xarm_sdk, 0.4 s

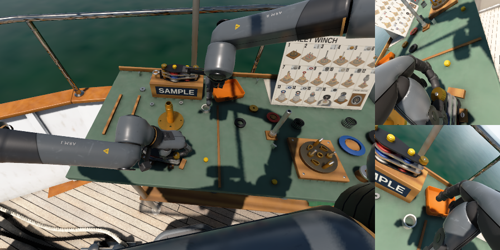R 581 -186 164, 0 0 -100, 91 -42 0, 71, tips 17 -13 122, 29 105 124, 6 44 75, -13 40 67. L 394 -17 58, 1 1 -100, -22 97 1, 8, tips 18 -30 107, 26 -64 108, 6 -45 63, -14 -43 56. Base. Head -10 54. Camera 122 -12 609, 58 -10 -81, -17 -99 0
right.set_servo_cartesian([581.1, -186.2, 164.0, -179.9, 0.3, 65.2])
right.set_gripper_position(625)
right.move_thumb(16.6, -12.8, 121.9)
right.move_index(29.0, 105.0, 123.7)
right.move_middle(5.6, 43.7, 74.9)
right.move_ring(-13.1, 40.1, 66.5)
left.set_servo_cartesian([393.9, -17.3, 57.6, 179.5, 0.8, -167.1])
left.set_gripper_position(70)
left.move_thumb(18.4, -30.3, 107.5)
left.move_index(25.5, -63.9, 108.5)
left.move_middle(5.6, -45.4, 63.5)
left.move_ring(-13.6, -43.2, 56.0)
base.move(0.0, 0.0, 0.0)
head.move(-9.9, 54.0)

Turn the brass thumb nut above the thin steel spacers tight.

right.set_servo_cartesian([581.1, -186.5, 163.8, -179.9, 0.3, 65.2])
right.move_thumb(16.6, -12.9, 122.1)
right.move_index(28.7, 105.1, 123.7)
right.move_middle(5.6, 43.8, 75.6)
right.move_ring(-13.2, 40.1, 66.6)
left.set_servo_cartesian([395.5, -19.6, 60.9, 179.5, 0.7, -178.5])
left.set_gripper_position(0)
left.move_thumb(20.0, -46.5, 99.2)
left.move_index(24.5, -47.7, 98.9)
left.move_middle(5.6, -45.0, 63.7)
left.move_ring(-13.4, -43.3, 56.0)
